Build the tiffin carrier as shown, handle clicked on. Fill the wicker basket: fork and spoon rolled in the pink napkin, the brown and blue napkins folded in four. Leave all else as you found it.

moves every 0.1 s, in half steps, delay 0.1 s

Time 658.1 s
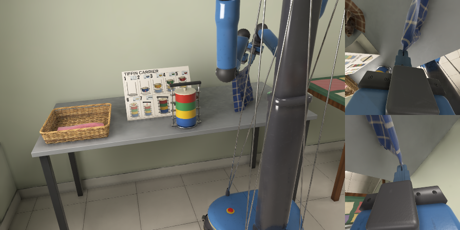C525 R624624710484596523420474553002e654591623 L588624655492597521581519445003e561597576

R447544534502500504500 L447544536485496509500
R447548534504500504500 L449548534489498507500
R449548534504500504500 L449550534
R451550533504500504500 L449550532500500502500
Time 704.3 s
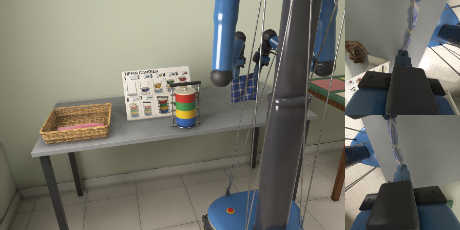C525 R615624639480597513481483597003e677595577 L585624633503598518520517403003e551596555

B492504500
B481508501
R498498494502498500500 B470513501
B460517501
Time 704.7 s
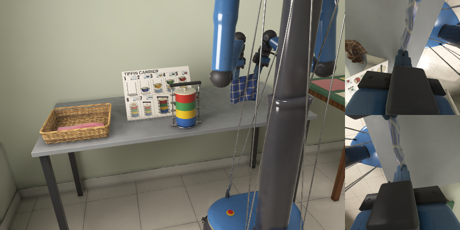C525 R614624635480597512481484597003e676595573 L584625629503598517520516403003e550596551

R497494486502500500500 B454520502
B451521502
B452521502
B455519501
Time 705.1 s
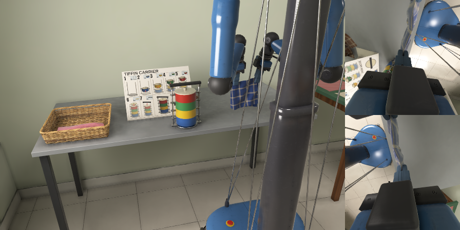C525 R608624611480597513480483596003e672595553 L579624605503598519520517404003e546596531

B460517501
B467514501
R502502504 B477510501
B488505501
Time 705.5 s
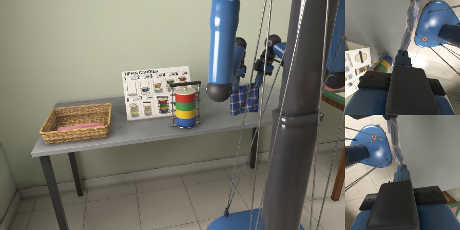C525 R605624595480597513480483596003e668595534 L575624589503598519521517404003e542596511

B497503500
B501504500
B501509500
B500515500
